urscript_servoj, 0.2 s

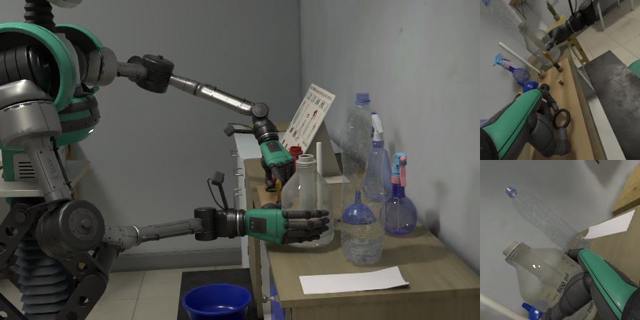R joints 15 19 -48 86 105 51 10, 565 -74 932, 87 50 0, 50 -87 1, 96, tips 15 -14 122, 21 109 122, 4 109 123, -12 109 121, -28 106 101. L joints 79 52 -101 72 127 -48 -76, 533 250 892, 5 1 -100, -26 97 0, 21, tips 17 -22 107, 17 -72 108, 6 -44 73, -10 -40 65, -21 -39 58. Torso joints 340. Base. Camera 363 -1371 1331, 5 98 -21, 100 -6 -5
servoj([0.2653, 0.3233, -0.8381, 1.5056, 1.8377, 0.8966, 0.1732]) # right
rq_move(0) # right
set_thumb([0.015, -0.014, 0.122]) # right
set_index([0.021, 0.109, 0.122]) # right
set_middle([0.004, 0.109, 0.123]) # right
set_ring([-0.012, 0.109, 0.121]) # right
set_little([-0.028, 0.106, 0.101]) # right
servoj([1.3859, 0.9138, -1.7591, 1.2651, 2.2128, -0.8440, -1.3259]) # left
rq_move(198) # left
set_thumb([0.017, -0.022, 0.107]) # left
set_index([0.017, -0.072, 0.108]) # left
set_middle([0.006, -0.044, 0.073]) # left
set_ring([-0.010, -0.040, 0.065]) # left
set_little([-0.021, -0.039, 0.058]) # left
set_torso([0.340])
set_base([0.000, 0.000, 0.0000])

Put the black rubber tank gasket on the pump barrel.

servoj([0.2649, 0.3232, -0.8378, 1.5063, 1.8376, 0.8962, 0.1769]) # right
rq_move(6) # right
set_thumb([0.013, -0.005, 0.124]) # right
set_index([0.020, 0.101, 0.124]) # right
set_middle([0.005, 0.108, 0.122]) # right
set_ring([-0.011, 0.105, 0.121]) # right
set_little([-0.027, 0.104, 0.102]) # right
servoj([1.4023, 0.9233, -1.7578, 1.2834, 2.2030, -0.8528, -1.3057]) # left
rq_move(200) # left
set_thumb([0.017, -0.022, 0.106]) # left
set_index([0.017, -0.071, 0.108]) # left
set_ring([-0.010, -0.041, 0.065]) # left
set_base([0.000, 0.000, -0.0001])
